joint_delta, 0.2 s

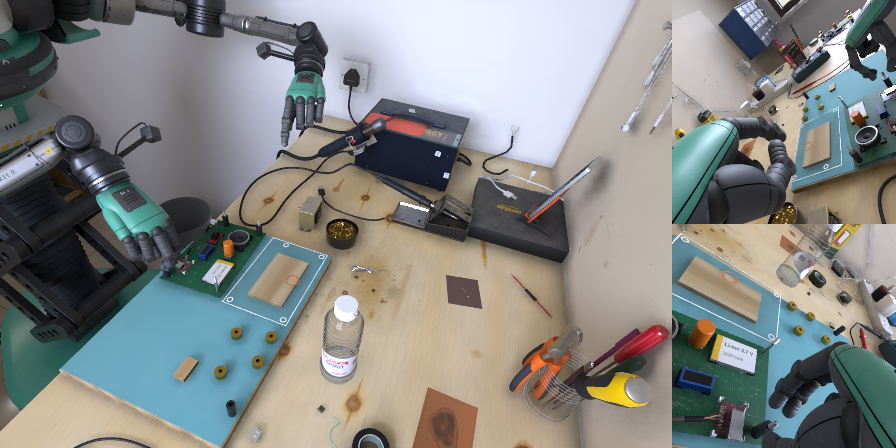R joints 45 28 -56 116 7 -97 68, 494 -70 66, 7 -2 -100, 98 -21 7, 19, tips 15 30 124, 23 64 125, 6 64 125, -10 40 66, -22 39 59. L joints 69 61 -58 80 126 -61 -67, 577 248 168, 14 -33 -93, -34 87 -36, 0, tips 32 -78 95, 29 -110 121, 6 -41 64, -10 -37 59, -22 -37 54. Torso joints 217. Base. Camera 926 -399 558, -27 72 -64, 91 41 7

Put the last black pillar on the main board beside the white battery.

R532504538478544504457505t500498500i500502500m500502500r500500500l500500500 L500499500499499500500500t500500499i500500500m500500500r500500500l500500501 B500500500
